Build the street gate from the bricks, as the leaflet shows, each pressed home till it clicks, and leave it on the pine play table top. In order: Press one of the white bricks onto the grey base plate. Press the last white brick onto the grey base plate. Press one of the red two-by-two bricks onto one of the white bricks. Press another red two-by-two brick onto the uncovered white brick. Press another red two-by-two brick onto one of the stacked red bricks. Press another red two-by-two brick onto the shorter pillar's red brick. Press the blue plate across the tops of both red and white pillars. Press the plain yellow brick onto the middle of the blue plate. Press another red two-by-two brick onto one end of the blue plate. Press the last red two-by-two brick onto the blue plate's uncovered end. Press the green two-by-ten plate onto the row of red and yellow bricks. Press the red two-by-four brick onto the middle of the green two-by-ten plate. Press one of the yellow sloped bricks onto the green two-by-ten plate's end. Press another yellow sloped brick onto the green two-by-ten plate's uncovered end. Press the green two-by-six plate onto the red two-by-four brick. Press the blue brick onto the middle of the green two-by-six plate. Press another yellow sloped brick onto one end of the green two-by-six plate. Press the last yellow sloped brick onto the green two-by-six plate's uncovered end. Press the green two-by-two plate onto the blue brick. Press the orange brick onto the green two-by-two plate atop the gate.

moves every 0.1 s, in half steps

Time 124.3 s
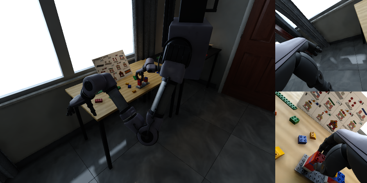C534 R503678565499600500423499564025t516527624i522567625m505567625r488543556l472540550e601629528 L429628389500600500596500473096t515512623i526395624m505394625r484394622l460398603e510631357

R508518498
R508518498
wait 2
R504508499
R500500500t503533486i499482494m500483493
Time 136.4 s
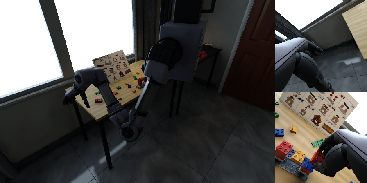C534 R518666583499600500426500568025t516527624i522568625m505567625r488543556l472540551e615611540 L417628408500600500590500456096t515512623i526395624m505394625r484394622l460398603e491631362

R502516500500496500500
R502530500500492500500
R502536500500492498500
R502536501501492498500
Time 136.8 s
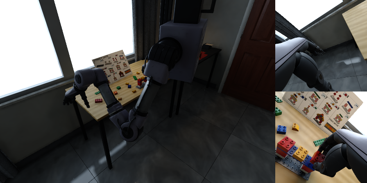C534 R519671583500600500423500564025t517527624i522568625m505567625r488543556l472540551e614615537 L417628408500600500590500456096t515512623i526395624m505394625r484394622l460398603e491631362

R502526501
R500514500
R500508500
R500506500
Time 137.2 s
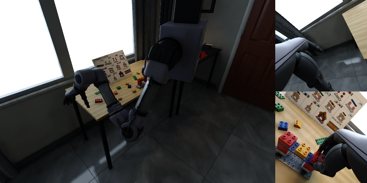C534 R519675583501600500422500563025t517527624i522568625m505567625r488543556l472540551e612618534 L417628408500600500590500456096t515512623i526395624m505394625r484394622l460398603e491631362

R500506500
R500504500t504542479
R500506500
R500508500
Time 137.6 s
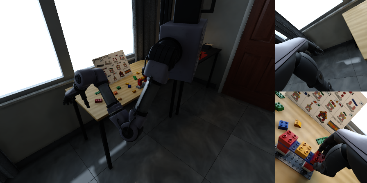C534 R519677583501600500422500563025t516527624i522568625m505567625r488543556l472540551e612619533 L417628408500600500590500456096t515512623i526395624m505394625r484394622l460398603e491631362

R502510500
R506512499
R505516497
R507518496
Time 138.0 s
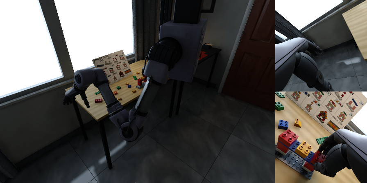C534 R519678583500600501422500563025t515527624i522568625m505567625r488543556l472540551e612619532 L417628408500600500590500456096t515512623i526395624m505394625r484394622l460398603e491631362

R507518496
R507518496
hold
hold
R503508497
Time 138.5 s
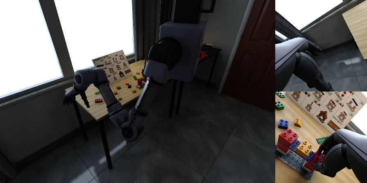C534 R519678583500600501422499563025t515527624i522568625m505567625r488543556l472540551e612620532 L417628408500600500590500456096t515512623i526395624m505394625r484394622l460398603e491631362

R502498500t503533487i499482495m500483493
R500498500t501512497i500494499m500494498
Rt500499500i500501500m500499500
Rm500501500
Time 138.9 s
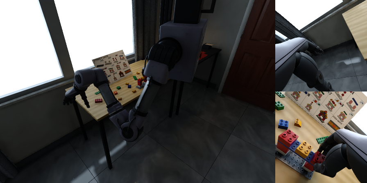C534 R519678583501600500422500563028t515525624i522569625m505568626r488543556l472540551e612620533 L417628408500600500590500456096t515512623i526395624m505394625r484394622l460398603e491632362

Ri500501500
Rt500501500i500501500m500501500
Rt500498500i500503500m500503500
Rt500493499i501507499m500507499r500499503l500499502
Rt500490499i501508500m500509499r500498506l500499504
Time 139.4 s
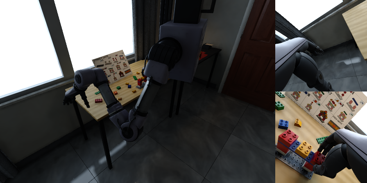C534 R519678583501600500422500563038t515521624i523574625m505573625r488542557l472540552e612620533 L417628408500600500590500456096t515512623i526395624m505394625r484394622l460398603e491631362

Rt500494500i501505500m500505500r500497507l500499504
Rr500499506l500499505
Rt500501500i500499500r500500504l500499504
R500498500t500501500r500500503l500499504
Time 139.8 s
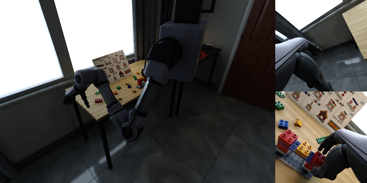C534 R519677583501600500422500563045t515517624i523577625m505577625r489540565l473538557e612620533 L417628408500600500590500456096t515512623i526395624m505394625r484394622l460398603e491631362

R500482500
R496464501500502500500
R477444506500512500500
R449436511500526500500
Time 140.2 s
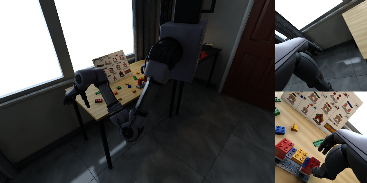C534 R516668584501600501426500568045t515517624i523577625m505576625r489540566l473538559e611617536 L417628408500600500590500456096t515512623i526395624m505394625r484394622l460398603e491631362

R418458517500542502500
R397490518500552502500
R394514512500550500500
R402526512500546498500
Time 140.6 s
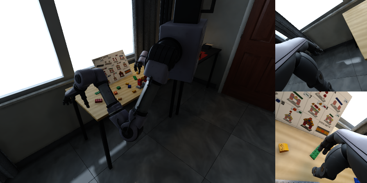C534 R495667587499600499455500589045t515517624i523576625m505576625r489540566l473538559e579635524 L417628407500600500590500456096t515512623i526395624m505394625r484394622l460398603e491632362

R422530511501538498500
R442530508502528500500
R462528503502518500500
R480522501502510500500
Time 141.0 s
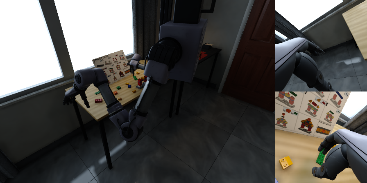C534 R484673589500600500472500596045t515517624i523576625m505576625r489540566l473538559e557636517 L417628408500600500590500456096t515512623i526395624m505394625r484394622l460398603e491632362

R492512500
hold
hold
hold
Rt500497501i500504501m500496498
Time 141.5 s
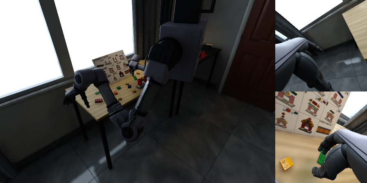C534 R484674589500600500473500596045t515517624i523577625m505576625r489540566l473538559e555636516 L417628408500600500590500456096t515512623i526395624m505394625r484394622l460398603e491631362

Rt500488502i501513502m500480487
Rt500479501i502522501m500472471
Rt500476498i502523498m500473458
Rt500482497m500487464
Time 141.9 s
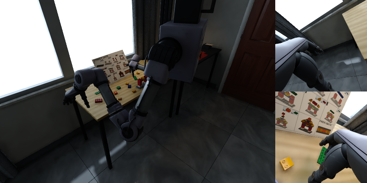C534 R484674589500600500473500596064t515494625i525601626m505545589r489540566l473538559e555636516 L417628408500600500590500456096t515512623i526395624m505394625r484394622l460398603e491631362

Rm500495482
Rm500498493
Rm500500496
B501500501
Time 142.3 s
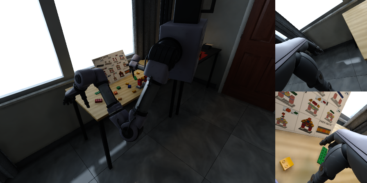C534 R484674589500600500473500596069t515488623i525600626m505543575r489540566l473538559e555636516 L417628408500600500590500456096t515512623i526395624m505394625r484394622l460398603e491631362

B505502510
B512507525
B519512541
B526516555
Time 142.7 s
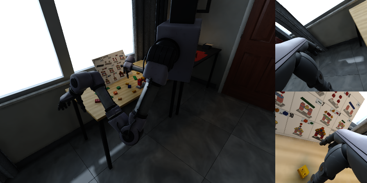C534 R463674581500600500465500594069t515488623i525600626m505544574r489540566l473538559e545636515 L413628395500600500594500465096t515512623i526395624m505394625r484394622l460398603e491632357

B530518564
B530518565
B528517562
B524515553
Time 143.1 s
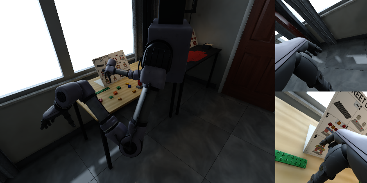C534 R422674558500600500448500585070t515488623i525600626m505544574r489540566l473538559e514636509 L408628366500600500599500483096t515512623i526395624m505394625r484394622l460398603e492631344

B518511540
B511506524
hold
hold
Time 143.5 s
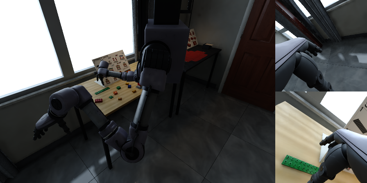C534 R410674549500600500442500582070t515488623i525600626m505544574r489540566l473538559e502636505 L408628356500600500599500489096t515512623i526395624m505394625r484394622l460398603e493631338

hold
hold
hold
hold
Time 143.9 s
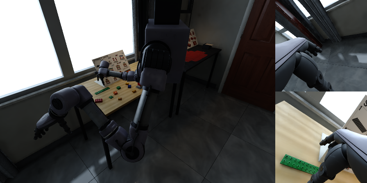C534 R410674550500600500443500582070t515488623i525600626m505544574r489540566l473538559e502636505 L408628357500600500599500489096t515512623i526395624m505394625r484394622l460398603e493631338

hold
R500506500t500503501i500500499
R500514500t500506502i500497500
R500524498t500509501i499494499
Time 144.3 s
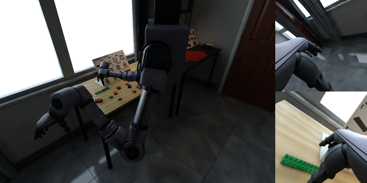C534 R410676550500600500443500582063t515491624i525596627m505544574r489540566l473538559e502636505 L408628357500600500599500489096t515512623i526395624m505394625r484394622l460398603e493631338

R500534498t500510501i499494499
R500542498t500511499i500496498
R500546498t500510494i500496497
R500542498t500510490i499493493
